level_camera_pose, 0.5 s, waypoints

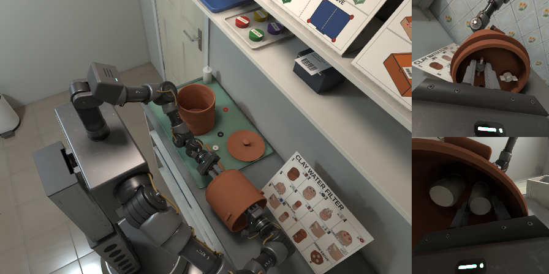R 150 1167 517, -58 8 81, -4 -100 7, 51. L 77 1175 620, 58 -7 -81, -53 72 -45, 21. Base. Camera 1317, 1 81 58, 100 -1 0
R538792379442508581496400507051 L519794405558493419447572455021 B500500500

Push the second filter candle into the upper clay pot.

R537792379442507581493400504041 L519794405559492420445569453047
